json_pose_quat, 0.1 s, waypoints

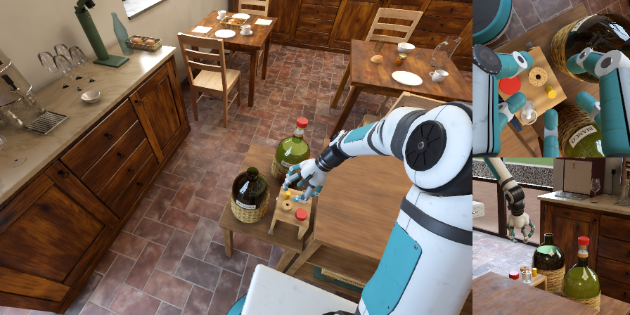R 489 162 350, -19 36 -92, 97 24 -10, 66, tips 0 -44 147, 38 -12 147, 23 31 147, -23 31 147, -38 -12 147. Camera 14 215 1041, 60 23 -77, 37 -93 0
{"arm": {"position": [0.489, 0.162, 0.350], "rotation": [0.188, -0.610, -0.765, -0.083], "gripper": 0.066, "thumb": [0.000, -0.044, 0.147], "index": [0.038, -0.012, 0.147], "middle": [0.023, 0.031, 0.147], "ring": [-0.023, 0.031, 0.147], "little": [-0.038, -0.012, 0.147]}}

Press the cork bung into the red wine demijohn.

{"arm": {"position": [0.494, 0.169, 0.323], "rotation": [0.128, -0.598, -0.790, -0.041], "gripper": 0.049, "thumb": [0.000, -0.040, 0.147], "index": [0.036, -0.012, 0.147], "middle": [0.022, 0.031, 0.147], "ring": [-0.022, 0.031, 0.147], "little": [-0.036, -0.012, 0.147]}}
